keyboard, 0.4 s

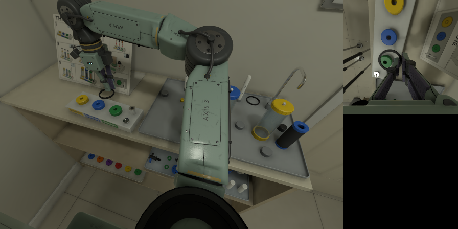R -248 362 461, 1 100 -1, 15 1 99, 5. Base. Head 18 49. Camera 1326, 0 75 66, 100 0 0

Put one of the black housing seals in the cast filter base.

> a95 r5 w20 q1 x5
